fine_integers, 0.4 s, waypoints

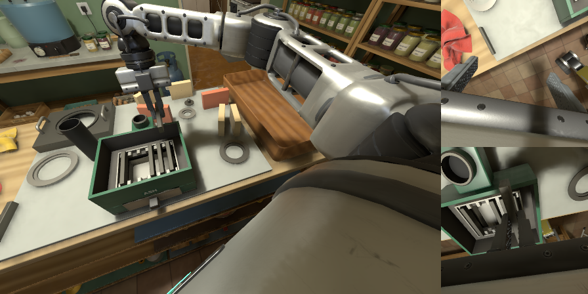R 491 -135 192, -19 7 -98, -34 -94 0, 12. L 407 238 289, 26 0 -97, -84 -50 -23, 110. Base. Head -38 50. Camera 100 -48 472, 50 -40 -76, -62 -78 0
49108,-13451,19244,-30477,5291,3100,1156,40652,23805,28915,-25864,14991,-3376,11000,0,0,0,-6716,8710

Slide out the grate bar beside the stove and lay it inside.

46324,-1870,14856,-30508,5161,3109,0,40653,23815,28913,-25866,14993,-3383,11000,-2,0,0,-6712,8709
